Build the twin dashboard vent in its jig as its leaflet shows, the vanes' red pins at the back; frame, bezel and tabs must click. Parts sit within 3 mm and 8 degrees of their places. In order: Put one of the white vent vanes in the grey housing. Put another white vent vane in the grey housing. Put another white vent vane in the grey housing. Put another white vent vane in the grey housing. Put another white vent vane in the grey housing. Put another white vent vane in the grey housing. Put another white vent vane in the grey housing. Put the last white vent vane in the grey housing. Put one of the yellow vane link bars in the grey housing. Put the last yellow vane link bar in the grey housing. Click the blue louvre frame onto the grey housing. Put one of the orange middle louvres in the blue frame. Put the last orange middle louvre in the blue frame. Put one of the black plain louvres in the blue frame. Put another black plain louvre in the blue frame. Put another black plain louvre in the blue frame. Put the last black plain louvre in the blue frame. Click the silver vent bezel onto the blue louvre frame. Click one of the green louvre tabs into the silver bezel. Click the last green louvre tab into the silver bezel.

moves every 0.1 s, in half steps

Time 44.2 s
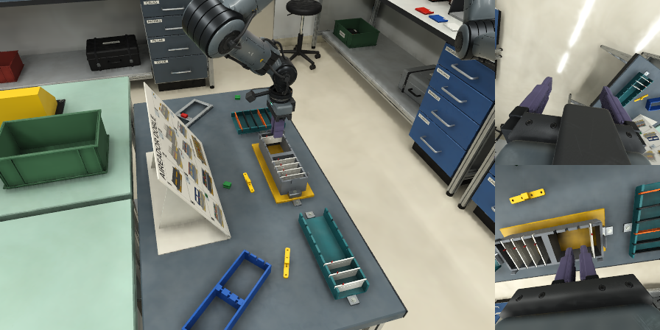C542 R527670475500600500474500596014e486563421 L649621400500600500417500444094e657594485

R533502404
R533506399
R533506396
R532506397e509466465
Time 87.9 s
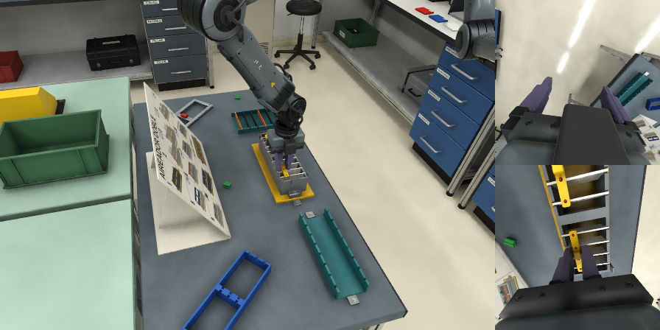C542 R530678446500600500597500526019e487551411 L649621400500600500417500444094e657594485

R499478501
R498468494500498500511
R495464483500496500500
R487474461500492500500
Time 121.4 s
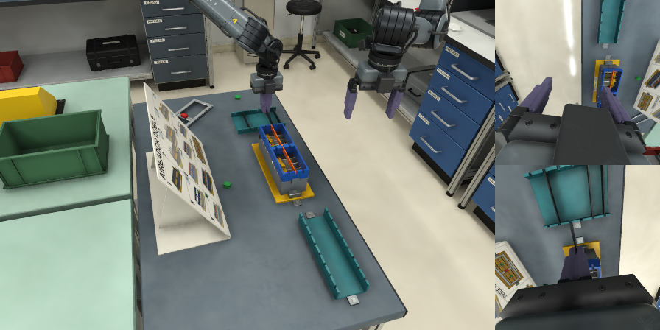C542 R519666501501600498597500526002e450560514 L577621433500600500400500495094e628594501

R539498399497500500500
R540498400
R539500402e546528441
R540500400497500500500e548520439
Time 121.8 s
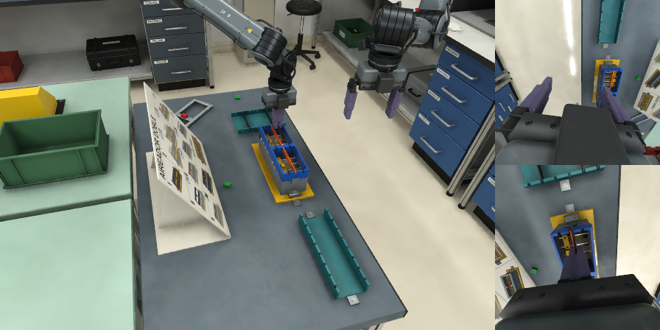C542 R528665479501600497597500526002e460568502 L577621433500600500400500495094e628594501

R540498400
R539498402497500500500
R535500410
R532500421497500500500
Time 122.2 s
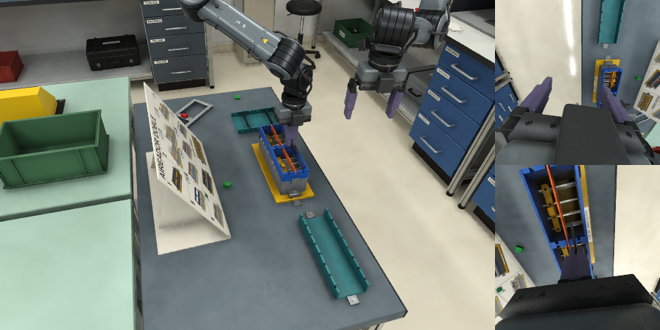C542 R535665460501600495597500526002e471572490 L577621433500600500400500495094e628594501

R523500442
R513504467
R507506483
hold
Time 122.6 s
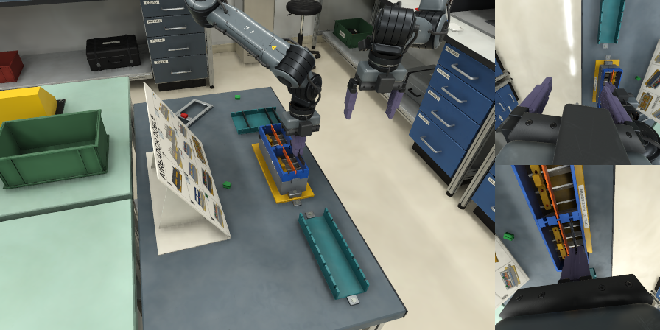C542 R540666449501600495597500526002e477573485 L577621433500600500400500495094e628594501

hold
hold
hold
hold
R499512501
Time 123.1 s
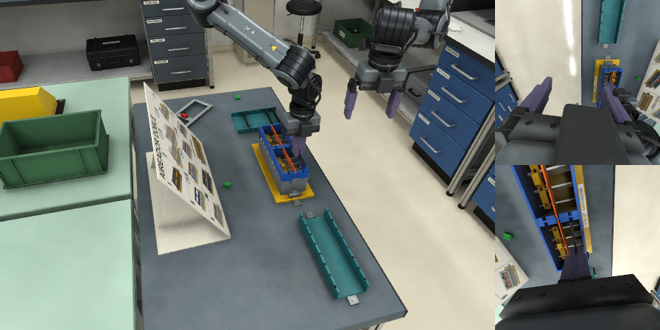C542 R540666448501600494597500526002e477573485 L577621433500600500400500495094e628594501

R499524501
R500522500499498499500
R500514500
R498508504501500501500
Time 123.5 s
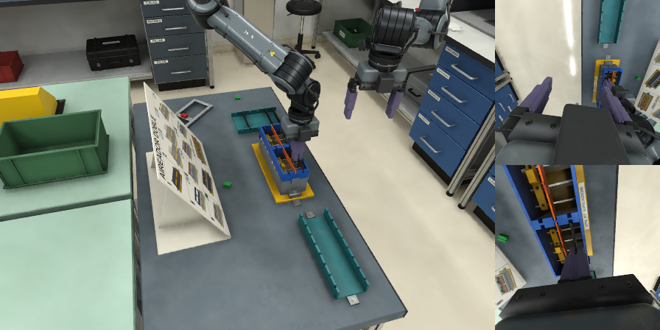C542 R540670449502600494597500526002e477574486 L577621433500600500400500495094e628594501

R497506508504500502500
R498506507507500502500
R498508504508500503500
R499510501
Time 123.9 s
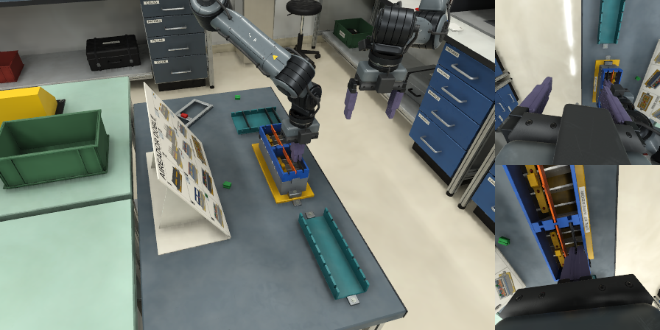C542 R539672449500600499597500526002e479575485 L577621433500600500400500495094e628594501

R499510499503500500500
R499508499
hold
hold
R499502499499500501510
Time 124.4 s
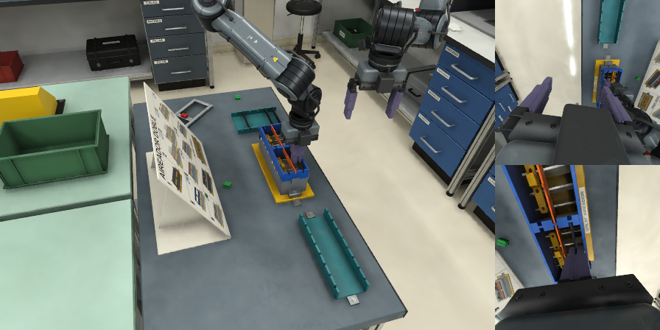C542 R539673449500600500597500526002e480575485 L577621433500600500400500495094e628594501

R499502499499500501506
R499496499
R499482499
R498462504
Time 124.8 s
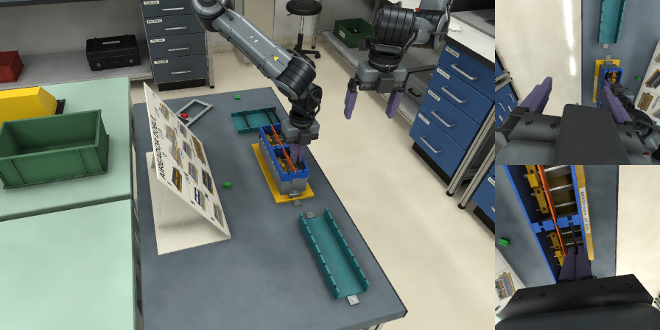C542 R539671449500600500597500526006e480575485 L577621433500600500400500495094e628594501

R498446513e479478494
R495450528500500500508e472472495
R490466546e469472501
R486486569e465482518
